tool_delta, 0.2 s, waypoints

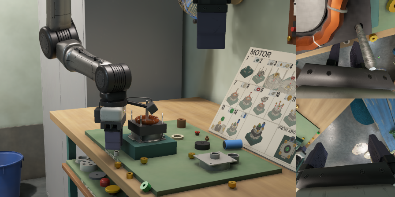R 93 58 708, 0 100 0, -10 0 -99, 94. L -90 373 1177, 0 100 0, -9 0 -100, 26. Base. Camera 418, 0 21 98, 100 0 0

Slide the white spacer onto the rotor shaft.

L500500506
